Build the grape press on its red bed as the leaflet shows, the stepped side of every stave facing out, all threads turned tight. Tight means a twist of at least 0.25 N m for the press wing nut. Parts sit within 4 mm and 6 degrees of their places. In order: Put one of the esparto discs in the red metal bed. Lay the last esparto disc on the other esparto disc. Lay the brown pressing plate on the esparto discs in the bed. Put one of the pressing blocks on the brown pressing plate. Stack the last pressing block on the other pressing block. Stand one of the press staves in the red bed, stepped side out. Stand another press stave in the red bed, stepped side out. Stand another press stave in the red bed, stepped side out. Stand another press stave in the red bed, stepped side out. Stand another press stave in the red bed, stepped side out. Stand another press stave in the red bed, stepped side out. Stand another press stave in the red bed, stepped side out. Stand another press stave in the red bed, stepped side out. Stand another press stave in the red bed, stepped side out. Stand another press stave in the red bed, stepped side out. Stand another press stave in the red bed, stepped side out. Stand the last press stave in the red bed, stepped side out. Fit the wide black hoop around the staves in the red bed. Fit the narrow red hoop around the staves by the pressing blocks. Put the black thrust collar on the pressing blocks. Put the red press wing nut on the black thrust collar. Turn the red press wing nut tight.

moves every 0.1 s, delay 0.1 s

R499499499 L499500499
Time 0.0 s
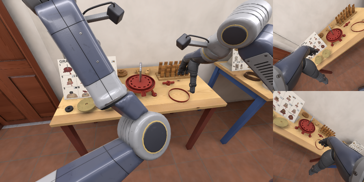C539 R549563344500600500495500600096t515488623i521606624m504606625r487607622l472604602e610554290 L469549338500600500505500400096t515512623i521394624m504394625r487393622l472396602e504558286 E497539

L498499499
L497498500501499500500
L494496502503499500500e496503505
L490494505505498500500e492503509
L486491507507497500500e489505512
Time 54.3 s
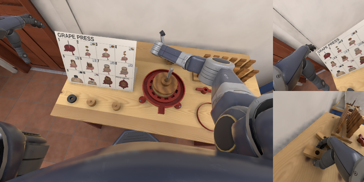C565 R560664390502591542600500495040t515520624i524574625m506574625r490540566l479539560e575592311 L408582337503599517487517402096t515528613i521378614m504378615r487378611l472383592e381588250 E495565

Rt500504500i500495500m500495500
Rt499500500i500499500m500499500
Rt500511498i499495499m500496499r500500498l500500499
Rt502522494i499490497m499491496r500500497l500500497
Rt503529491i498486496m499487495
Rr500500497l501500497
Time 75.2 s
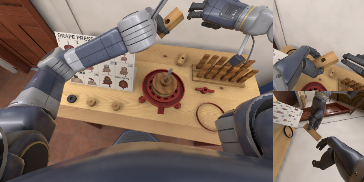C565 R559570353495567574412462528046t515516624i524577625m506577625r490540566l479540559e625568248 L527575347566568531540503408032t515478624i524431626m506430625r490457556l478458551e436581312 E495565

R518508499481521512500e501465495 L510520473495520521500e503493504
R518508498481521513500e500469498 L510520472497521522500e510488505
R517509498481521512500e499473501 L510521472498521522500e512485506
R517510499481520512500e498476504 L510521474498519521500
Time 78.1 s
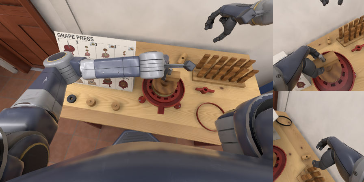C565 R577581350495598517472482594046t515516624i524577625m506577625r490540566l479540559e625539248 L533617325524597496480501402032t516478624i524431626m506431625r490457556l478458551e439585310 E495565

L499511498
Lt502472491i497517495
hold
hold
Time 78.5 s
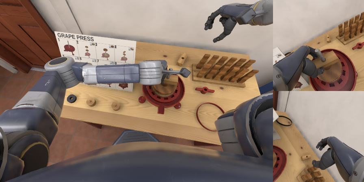C565 R577581350495598517472482594046t515516624i524577625m506577625r490540566l479540559e625539249 L534623325525597497480502402032t516478624i523431626m506431625r490457556l478458551e438588309 E495565

hold
Lt501479495i499513497m500510497
Lt500493499i500504499m500503499
Lt500501500i500499500m500499500
Lt500502500i500498500m500498500
Lt500503500i500497500m500497500
Lt500503500i500496500m500496500
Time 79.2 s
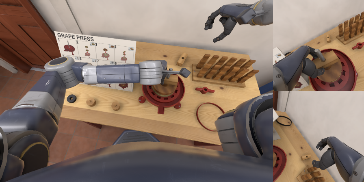C565 R577581350495598517472482594046t515516624i524577625m506577625r490540566l479540559e625539248 L533624325525597497480502402037t516481624i523428626m506429625r490457556l478458551e438588309 E495565

Lt500507500i500491500m500492500r500502504l500502504
Lt499505500i500493500m500493500r500501503l500501503
Lr500502506l501502506
Lr500500504l501500503
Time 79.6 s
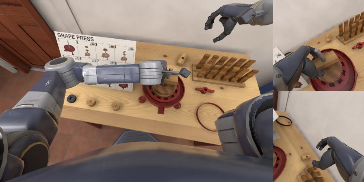C565 R577581350495598517472482594046t515516624i524577625m506577625r490540566l479540559e625539248 L533624325525597497480502402051t516486624i523420626m506421625r490458559l478459554e438588309 E495565

L499497499r500500504l500500503
L499484499r500500502l500500502
L499468499i501500500r500500502
L499456499r500500502e506477511
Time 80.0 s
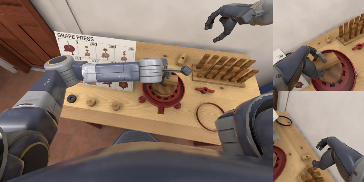C565 R577581350495598517472482594046t515516624i524577625m506577625r490540566l479540559e625539248 L533619325525597497481502402052t515487624i523420626m506420625r490459564l478460558e438587309 E495565

L499451498l500500501e508472512
L499456498r500501501
L500467498r500501501
L500482499l501501501
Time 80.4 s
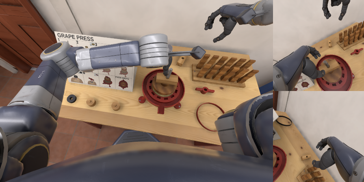C565 R577581350495598517472482594046t515516624i524577625m506577625r490540566l479540559e625539248 L533600325525597497480502402052t515487624i524420626m506420625r490459566l478460559e441577314 E495565

L499494499
hold
hold
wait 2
L499500500
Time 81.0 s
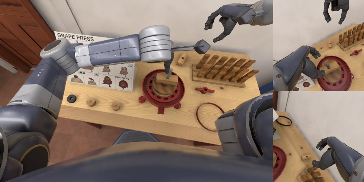C565 R577581350495598517472482594046t515516624i524577625m506577625r490540566l479540559e625539248 L533597325525597497480502402052t515487624i524420626m506420625r490460566l479461560e442575314 E495565

hold
L499500499
hold
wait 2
Re502509502
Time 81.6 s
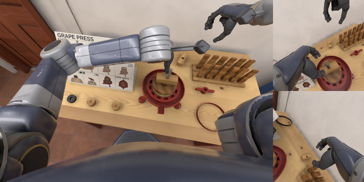C565 R577581350495598517472482594046t515516624i524577625m506577625r490540566l479540559e625539248 L533597325525597497480502402052t515487624i524420626m506420625r490460566l479461560e442575314 E495565

Re503518505
Re503521506
hold
hold
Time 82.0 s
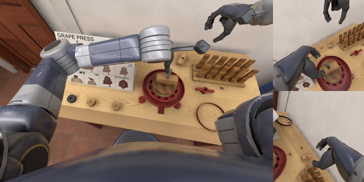C565 R577581350495598517472482594046t515516624i524577625m506577625r490540566l479540559e626545250 L533597325525597497480502402052t515487624i524420626m506420625r490460566l479461560e442575314 E495565

hold
B500499499
B502492493
B504480483
R503501500 B507468472
